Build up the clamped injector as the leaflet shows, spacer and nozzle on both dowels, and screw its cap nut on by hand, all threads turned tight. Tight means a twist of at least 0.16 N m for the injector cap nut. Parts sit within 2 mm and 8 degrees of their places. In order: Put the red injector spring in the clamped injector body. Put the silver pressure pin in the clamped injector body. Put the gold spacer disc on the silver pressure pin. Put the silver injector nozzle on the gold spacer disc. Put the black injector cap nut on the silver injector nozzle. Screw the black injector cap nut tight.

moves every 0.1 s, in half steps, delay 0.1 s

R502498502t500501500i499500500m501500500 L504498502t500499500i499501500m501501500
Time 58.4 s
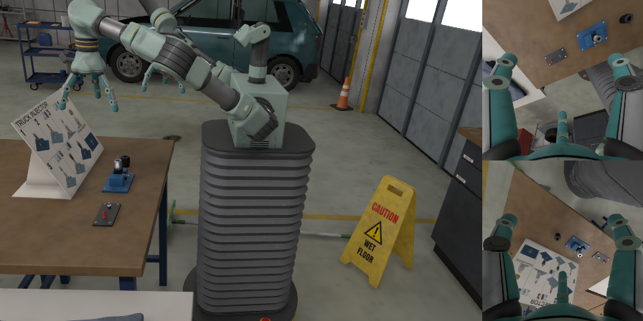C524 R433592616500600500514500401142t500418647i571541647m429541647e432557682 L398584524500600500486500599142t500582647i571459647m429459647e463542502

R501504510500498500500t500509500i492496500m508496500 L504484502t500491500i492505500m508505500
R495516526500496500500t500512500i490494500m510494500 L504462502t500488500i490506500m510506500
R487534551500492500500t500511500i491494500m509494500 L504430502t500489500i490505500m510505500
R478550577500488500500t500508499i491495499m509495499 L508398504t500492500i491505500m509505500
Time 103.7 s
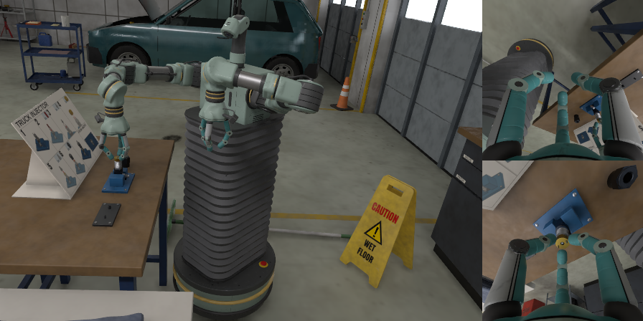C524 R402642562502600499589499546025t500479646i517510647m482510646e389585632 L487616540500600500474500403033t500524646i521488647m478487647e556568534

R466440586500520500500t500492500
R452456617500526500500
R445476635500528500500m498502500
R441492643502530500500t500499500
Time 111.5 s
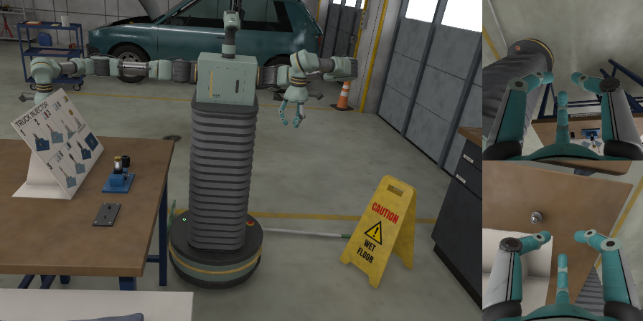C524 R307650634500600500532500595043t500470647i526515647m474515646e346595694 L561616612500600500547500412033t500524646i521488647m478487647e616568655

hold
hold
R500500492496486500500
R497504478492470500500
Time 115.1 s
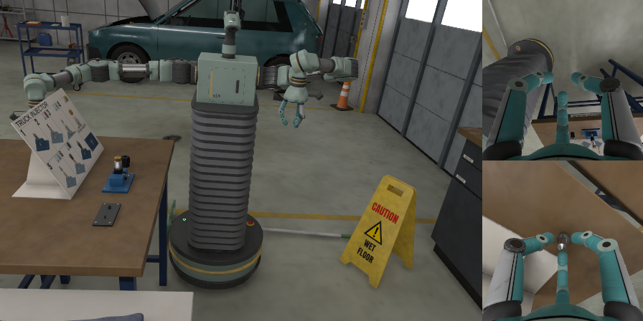C524 R304665619502599490488511599032t500476646i521512646m479512646e348597679 L561616612500600500547500412033t500524646i521488647m478487647e616568655

R502514502t500499501m499501501
hold
hold
hold
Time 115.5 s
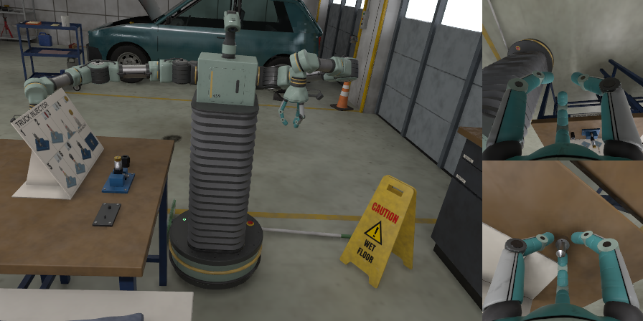C524 R304668619502599489488511599033t500476647i522512646m479512647e348598679 L561616612500600500547500412033t500524646i521488647m478487647e616568655

hold
R502498504
R502500502
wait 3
Rt500506500i496498500m504497500
hold
Rt500506500
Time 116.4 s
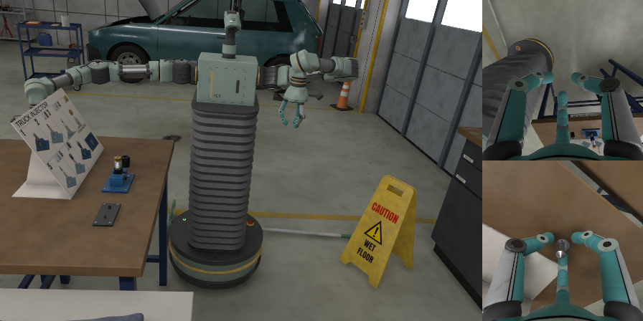C524 R304668619502599489488511599033t500476647i522512646m479512646e348598678 L561616612500600500547500412033t500524646i521488647m478487647e616568655

Rt500506499i496498500m504498500
Rt500506499m504498500
Rt500501500i496498501
Rt500501499i498499499m502499499
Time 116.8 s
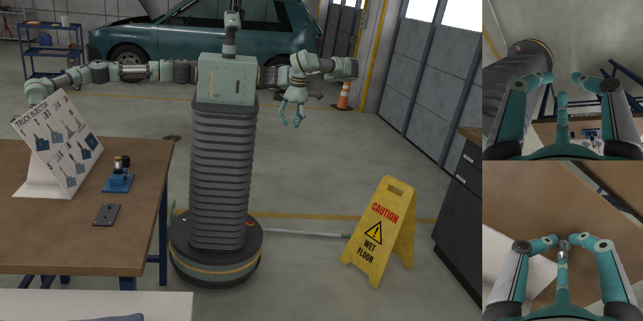C524 R304668619502599490488511599021t500484647i517510646m483510647e348598678 L561616612500600500547500412033t500524646i521488647m478487647e616568655

Rt500505498i494497497m506496497
Rt500509496i491495495m510494495
Rt500509496i490495495m511494495
hold
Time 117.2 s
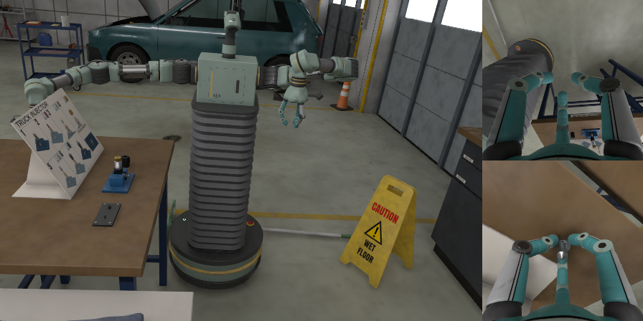C524 R304669619501599490488511599020t500484647i516509646m484509646e348598678 L561616612500600500547500412033t500524646i521488647m478487647e616568655

hold
Rm510494495
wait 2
R502492504
R502486508
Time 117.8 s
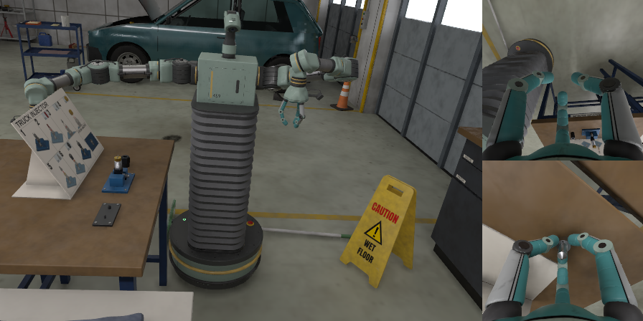C524 R304669619502599490488511599019t500484646i516509646m484509646e348598678 L561616612500600500547500412033t500524646i521488647m478487647e616568655

R501474520
R502460538
R503446568
R509438596
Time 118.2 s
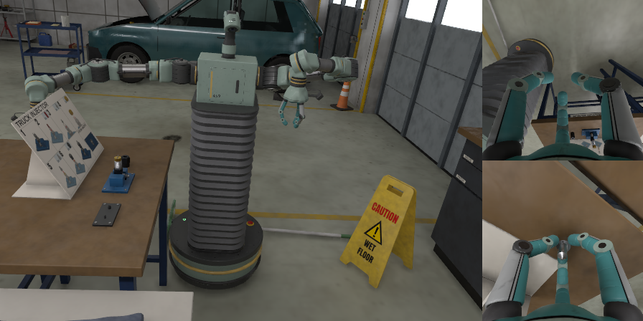C524 R304666621501599490488511599018t500485646i516509646m484509646e348598682 L561616612500600500547500412033t500524646i521488647m478487647e616568655

R520442619
R531452631e496508648
R551462632e502514650
R570466623e511516646
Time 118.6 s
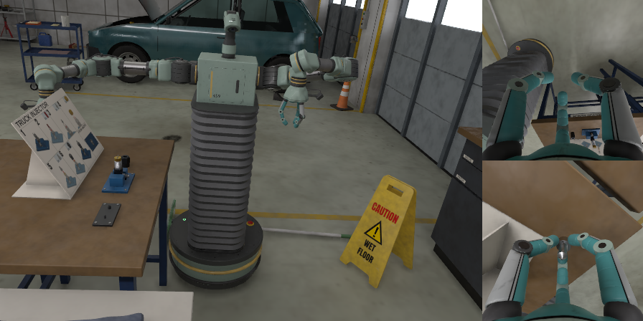C524 R307657639501599489488511599018t500485646i516509646m484509646e345597702 L561616612500600500547500412033t500524646i521488647m478487647e616568655

R595470603e519514633
R614470584e522512613
R631474561e523508593
R640476543e520508569
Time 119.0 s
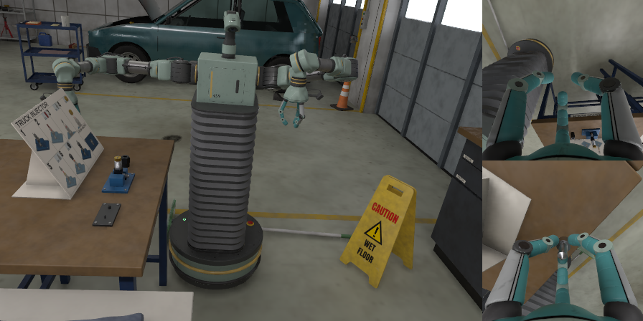C524 R321653655501599489488511599018t500485646i516509646m484509646e348599724 L561616612500600500547500412033t500524646i521488647m478487647e616568655

R645478525e514508545
R647478511e509512528
R648474494e500510498 L502498502
R645470479500498498500e492504468
